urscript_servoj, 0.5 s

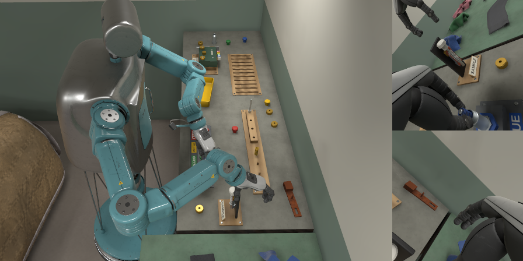R joints 77 75 -69 114 62 -65 43, 509 -360 194, -1 0 -100, 100 0 -1, 76, tips 15 3 125, 23 92 126, 6 95 125. L joints 65 7 -82 111 32 -76 46, 372 -122 106, 3 -3 -100, -62 78 -5, 5, tips 16 -32 125, 16 -59 126, 7 -45 62. Torso joints 304. Base. Camera 339 -998 1139, 0 71 -71, 100 -1 -1
servoj([1.3491, 1.3021, -1.2105, 1.9845, 1.0802, -1.1302, 0.7461]) # right
rq_move(54) # right
set_thumb([0.015, 0.003, 0.125]) # right
set_index([0.023, 0.092, 0.126]) # right
set_middle([0.006, 0.095, 0.125]) # right
servoj([1.1304, 0.1261, -1.4280, 1.9300, 0.5572, -1.3223, 0.8021]) # left
rq_move(243) # left
set_thumb([0.016, -0.032, 0.125]) # left
set_index([0.016, -0.059, 0.126]) # left
set_middle([0.007, -0.045, 0.062]) # left
set_torso([0.304])
set_base([0.000, 0.000, 0.0000])

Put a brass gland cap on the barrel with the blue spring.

servoj([1.3623, 1.2999, -1.1995, 1.9846, 1.0958, -1.1515, 0.7383]) # right
rq_move(150) # right
set_thumb([0.015, 0.022, 0.125]) # right
set_index([0.024, 0.075, 0.126]) # right
set_middle([0.006, 0.072, 0.125]) # right
servoj([1.2075, 0.2056, -1.3323, 2.0581, 0.6642, -1.4467, 0.8455]) # left
rq_move(211) # left
set_thumb([0.015, -0.024, 0.125]) # left
set_index([0.015, -0.069, 0.126]) # left
set_middle([0.007, -0.044, 0.069]) # left
set_base([0.000, 0.000, -0.0001])
